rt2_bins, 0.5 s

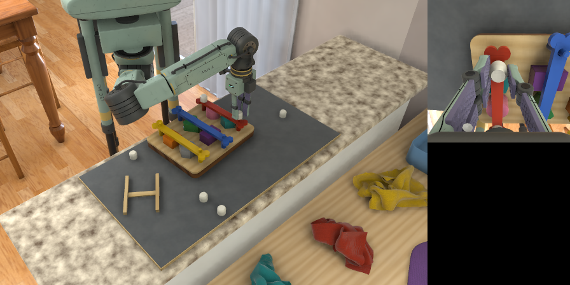R 512 281 120, -1 0 -100, 52 -86 0, 22. Base. Camera 1500 -88 954, -71 20 -68, 28 96 0

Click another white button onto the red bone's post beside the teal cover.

0 128 128 122 128 128 128 254 128 128 128
